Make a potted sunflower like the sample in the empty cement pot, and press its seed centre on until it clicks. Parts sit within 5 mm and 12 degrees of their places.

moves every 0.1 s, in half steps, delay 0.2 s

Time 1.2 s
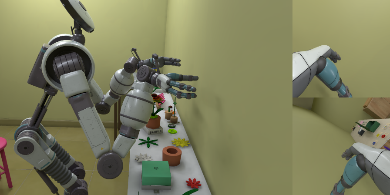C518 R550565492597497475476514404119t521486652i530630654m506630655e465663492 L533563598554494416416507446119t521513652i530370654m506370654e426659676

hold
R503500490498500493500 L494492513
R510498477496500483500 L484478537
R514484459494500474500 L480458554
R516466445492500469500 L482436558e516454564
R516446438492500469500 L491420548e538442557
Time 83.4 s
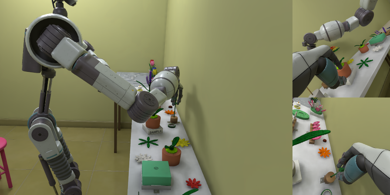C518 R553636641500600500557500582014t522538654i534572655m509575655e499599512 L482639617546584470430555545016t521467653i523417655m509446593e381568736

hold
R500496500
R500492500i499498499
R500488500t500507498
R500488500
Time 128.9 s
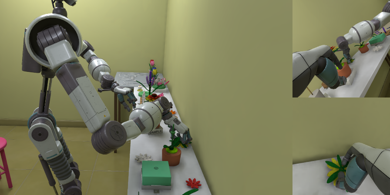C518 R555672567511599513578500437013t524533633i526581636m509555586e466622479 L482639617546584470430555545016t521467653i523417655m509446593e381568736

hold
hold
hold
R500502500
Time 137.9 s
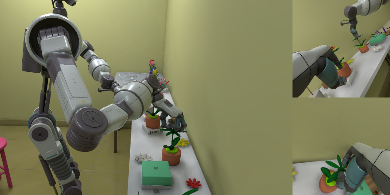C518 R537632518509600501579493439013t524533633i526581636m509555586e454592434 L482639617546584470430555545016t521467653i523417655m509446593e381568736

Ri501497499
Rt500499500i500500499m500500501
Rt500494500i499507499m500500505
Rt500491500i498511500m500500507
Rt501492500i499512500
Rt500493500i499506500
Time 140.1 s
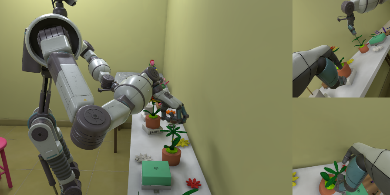C518 R538621521514599502578490439023t524528633i525588635m509555593e458590435 L482639616546584470430555545016t521467653i523417655m509446593e381568736

R542550589509502484500t500497500i500498500m500500501e520566575
R535554585510502482500t500502500m500500501e508560567
R525570579510502482500t500504501i500496501e498558561
R517582570508500488500t500504500i500498500e493554554
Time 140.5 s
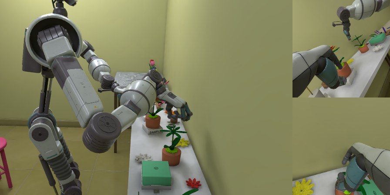C518 R548626538524597507576485437019t524530633i525584635m509555591e464603450 L482639617546584470430555545016t521467653i523417655m509446593e381568736

R512590563508500497500t500504500e490548552
R512596557505500507500t500499500e496544554
R514596551504502514500t500500499i500497499m500500498e500536558
R513594546502502520500t500499500i500499500m500499500e506532561
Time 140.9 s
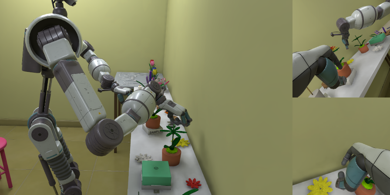C518 R552642554531594512574484435012t524534633i526581635m509555593e464614463 L482639616546584470430555545016t521467653i523417655m509446593e381568736

R515580541500500521500m500499500e512524557
R508568533499500520500t500502500i500499500m500500499e509518547
R506546524501500514500t500501500i500501500m500501500e508512533
R505520512502500507500i500500499
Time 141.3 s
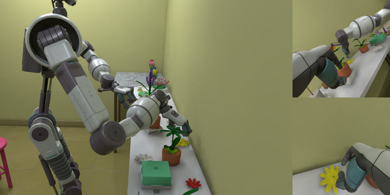C518 R555662564518597513575494434012t524534633i526579635m509554593e465621476 L482639617546584470430555545016t521467653i523417655m509446593e381568736

Rt500501500i500501500m500500501
hold
hold
R500502500
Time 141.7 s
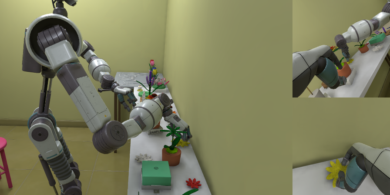C518 R556668567511598513575500434011t524535633i526580634m509555592e467623480 L482639617546584470430555545016t521467653i523417655m509446593e381568736

R501506498
R501508498
R500510500499498502500
R500510500
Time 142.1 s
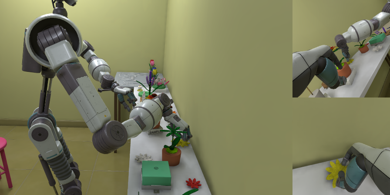C518 R556668567512598513576500434011t524536633i526580635m509554593e466623480 L482639617546584470430555545016t521467653i523417655m509446593e381568736

R500510500
R500510500
R500510500
R500510500
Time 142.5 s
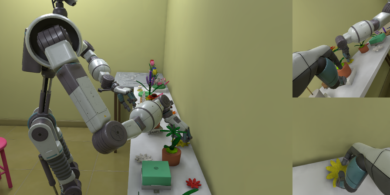C518 R556671567511599513576500435011t524536633i526580635m509554593e466623480 L482639617546584470430555545016t521467653i523417655m509446593e381568736

R500508500
R500508500
R500508500
R500510500
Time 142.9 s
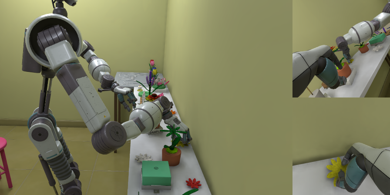C518 R556673567511599513576500435011t524536633i526580635m509554593e466624481 L482639616546584470430555545016t521467653i523417655m509446593e381568736

R500500500
Rt500500501i500501501
hold
hold
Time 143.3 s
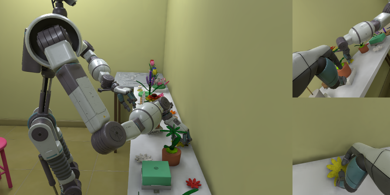C518 R555673567511599513576500435010t524536633i526580635m509554593e465624481 L482639617546584470430555545016t521467653i523417655m509446593e381568736

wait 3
R501502498t500501500i500498500
Rt500505500i500495500
R500502500
Ri501495500
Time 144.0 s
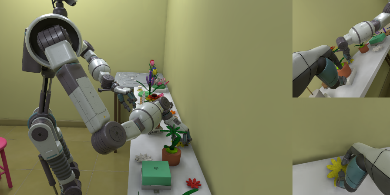C518 R556673567511599513576500435009t524537633i526579635m509554593e465624481 L482639617546584470430555545016t521467653i523417655m509446593e381568736

Rt500497500i501495500
Rt500499499i500498499
Rm500500497
Rt500503499i500499499m500499496
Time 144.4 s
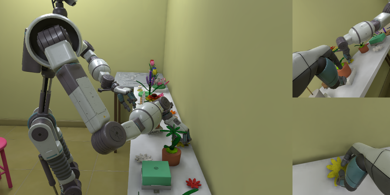C518 R556673567511599513576500435005t524539633i527574636m509554593e465624481 L482639616546584470430555545016t521467653i523417655m509446593e381568736

hold
Rm500500496
hold
hold
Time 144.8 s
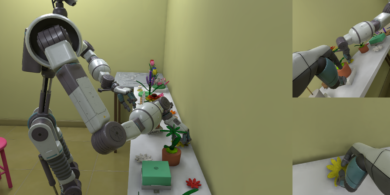C518 R556673567511599513576500435004t524539633i527575635m509554589e465624481 L482639617546584470430555545016t521467653i523417655m509446593e381568736

R500494500
R500482500
R501462498
R498444496
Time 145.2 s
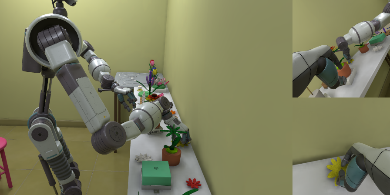C518 R555673567511599513576500435005t524539633i527575635m509554586e465624481 L482639617546584470430555545016t521467653i523417655m509446593e381568736

R497420492500498500500e517478483
R493402486500496500500e524470475
R490392478500494500500e522466469
R486396470500492500500e516466463
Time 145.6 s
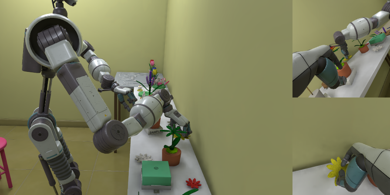C518 R555661566511599513576500436004t524539633i527575635m509554586e467621479 L482639617546584470430555545016t521467653i523417655m509446593e381568736

R483398462500490500500e513462454
R479402453500488503500e508458444
R476408445500484503500e499454433
R475410437499482502500e491446421
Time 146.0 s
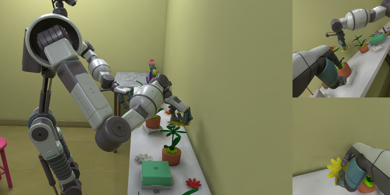C518 R552636559511598514581499441004t524539633i527575635m509554586e471614470 L482639617546584470430555545016t521467653i523417655m509446593e381568736

R470422427499478502500e479438408
R468432420500476500500e465428394
R469448413502472501500
R470466409500468503500
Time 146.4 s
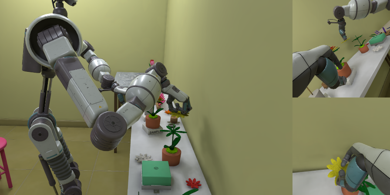C518 R546619545509598515588499453004t524539633i527575635m509554586e469603454 L482639617546584470430555545016t521467653i523417655m509446593e381568736

R475490415502470501500
R480512428500476500500
R484526442500480500500
R488526453502486501500
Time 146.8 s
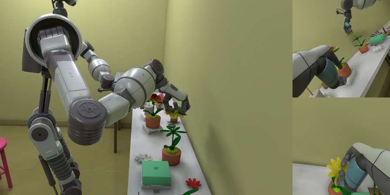C518 R540613527505598517596500472004t524540633i527575635m509554586e456583429 L482639616546584470430555545016t521467653i523417655m509446593e381568736

R492520467502492501500
R496510483
hold
hold
